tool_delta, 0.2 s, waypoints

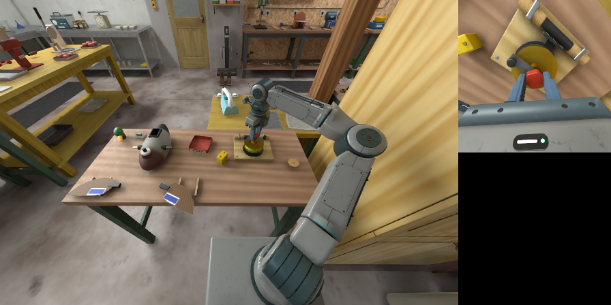R 127 483 565, 1 100 0, 74 -1 68, 31. Camera 601, 0 73 68, 100 0 0

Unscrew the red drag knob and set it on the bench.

R499500500501501501515
